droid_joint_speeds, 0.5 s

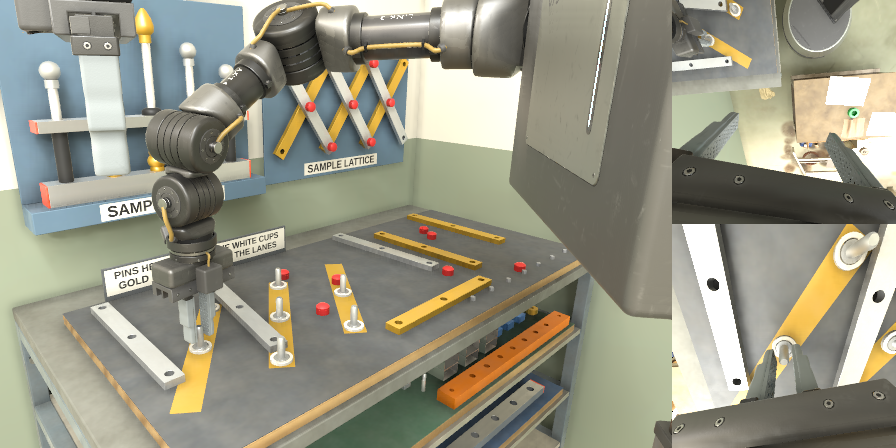R joints 92 15 -126 84 -54 5 9, 556 -179 52, 0 0 -100, -49 -87 0, 21. L joints 139 9 -130 107 -47 38 -142, 484 108 376, 0 0 -100, -54 84 0, 110. Torso joints 873. Camera 265 456 433, 13 -95 -30, -99 -14 1

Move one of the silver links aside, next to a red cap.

[0.09, -0.15, -0.01, -0.48, -0.09, 0.36, -0.08, 0.62, -0.01, 0.00, -0.01, -0.01, 0.00, 0.00, -0.01, 0.00, 0.002]
